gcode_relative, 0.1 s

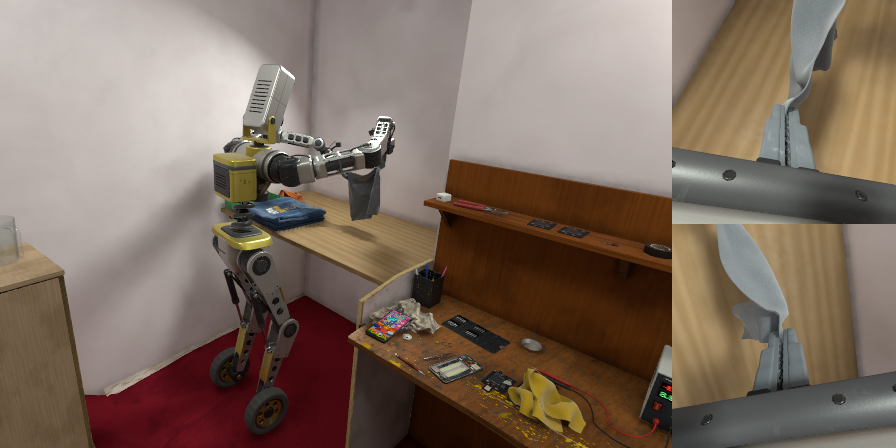R 588 -172 1176, 31 24 -92, 94 9 33, 2. L 560 45 1088, 33 -68 -66, -95 -24 -22, 2. Base. Camera -772 -1416 1492, 63 71 -32, 76 -65 6

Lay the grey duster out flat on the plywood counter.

T1 G91 G1 X6.3 Y-0.6 Z-6.7 A0.2 B-1.2 C0.0 S0.0
T2 G91 G1 X5.9 Y3.7 Z2.4 A3.5 B-1.0 C0.3 S0.1
